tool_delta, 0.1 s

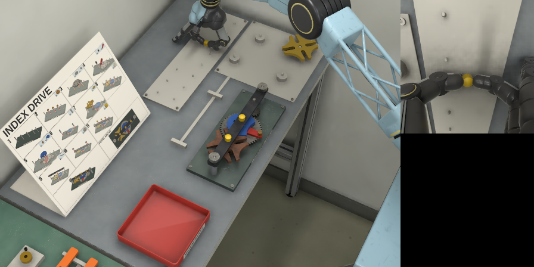R 23 1372 1500, -5 100 3, -87 -6 49, 12, tips 0 -18 157, 30 101 174, 0 17 160, -30 101 174. Base. Camera 1371, 0 78 63, 100 0 0

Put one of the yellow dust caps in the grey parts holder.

R500500502500500500488t500506497i500506496m500489494r500506496 B500500500
